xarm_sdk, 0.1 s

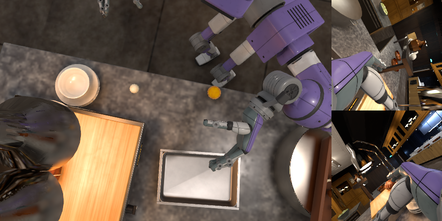R 453 -167 260, 26 96 -11, 92 -21 32, 96, tips 15 -12 123, 21 106 124, 4 106 125, -13 107 122. L 483 349 435, 93 -36 1, -33 -86 39, 96, tips 15 12 123, 21 -106 124, 4 -106 125, -13 -107 122. Camera 580 304 1157, -7 -12 -99, -84 54 -1
right.set_servo_cartesian([453.4, -167.3, 260.4, 108.5, -70.5, 147.6])
right.set_gripper_position(850)
right.move_thumb(14.9, -12.0, 123.1)
right.move_index(21.1, 105.6, 124.3)
right.move_middle(3.9, 106.3, 125.3)
right.move_ring(-12.6, 106.7, 121.6)
left.set_servo_cartesian([482.6, 348.9, 435.0, 88.2, -67.0, 70.7])
left.set_gripper_position(850)
left.move_thumb(15.0, 12.0, 123.1)
left.move_index(21.1, -105.6, 124.2)
left.move_middle(4.0, -106.2, 125.3)
left.move_ring(-12.6, -106.9, 121.5)

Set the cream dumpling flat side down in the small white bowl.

right.move_middle(3.9, 104.3, 125.3)
